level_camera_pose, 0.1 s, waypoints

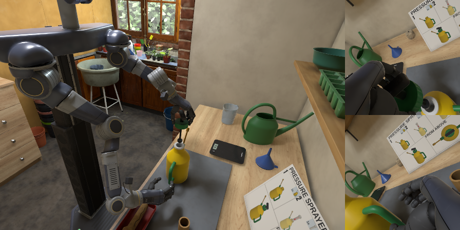R 2 716 588, 41 21 89, 91 0 -42, 45, tips 15 16 124, 21 76 126, 4 77 125, -13 77 122, -28 79 109. L 66 481 739, -1 100 -1, -100 -1 -4, 56, tips 15 -13 124, 21 -84 126, 4 -83 125, -13 -76 121, -28 -78 109. Base. Camera 855, 3 51 86, 100 -5 0
R501679397541521589591500458045t500500500i500500500m500500500r500500500l500500500 L517620435499600499400499496056t500500500i500500500m500500500r500500500l500500500 B500500500

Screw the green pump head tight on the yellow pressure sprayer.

R501679397541522589591500458046i499500500r500501500l500501500 L516621435500600499400500497041t502464491i499525496m500513497 B501500500
